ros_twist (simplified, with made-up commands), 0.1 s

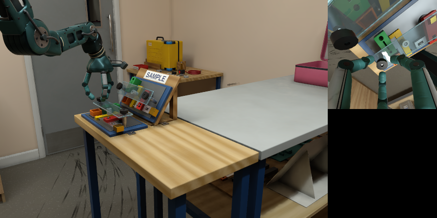R 460 290 927, -9 -5 -100, -89 -44 10, 43, tips 0 -30 153, 25 15 152, -25 15 152. Base. Camera 91 -719 1192, 52 80 -29, 84 -55 -1

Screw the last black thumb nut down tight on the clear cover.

twist: {linear: {x: 0.000, y: 0.000, z: 0.000}, angular: {x: 0.00, y: 0.00, z: 0.00}}
gripper: {position: 0.042}
thumb: {thumb_x: 0.000, thumb_y: 0.020, thumb_z: 0.000}
index: {index_x: 0.000, index_y: 0.000, index_z: 0.000}
middle: {middle_x: 0.000, middle_y: 0.000, middle_z: 0.000}
cmd_vel: {linear: {x: 0.000, y: 0.000}, angular: {z: 0.00}}
